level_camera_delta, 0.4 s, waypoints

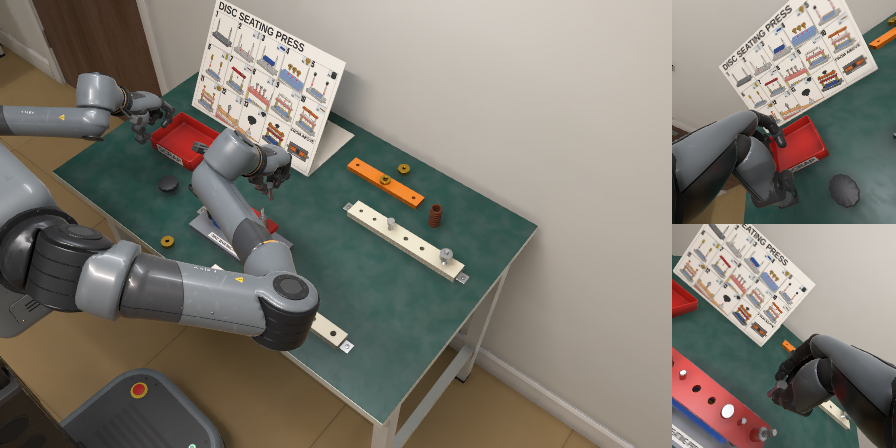R -140 1027 908, 0 100 1, 56 0 83, 10, tips 17 33 123, 25 60 125, 6 58 124, -14 43 56. L -424 1078 1115, 0 100 0, -48 0 -88, 19, tips 17 -22 108, 26 -70 109, 6 -44 75, -13 -40 67. Base. Camera 1222, 0 79 62, 100 0 0

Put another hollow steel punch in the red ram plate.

R430506504499496501490t502511496i499493498m500497499r500500500 L500500500500500500500t500500500i500500500m500500500r500500499 B500500500
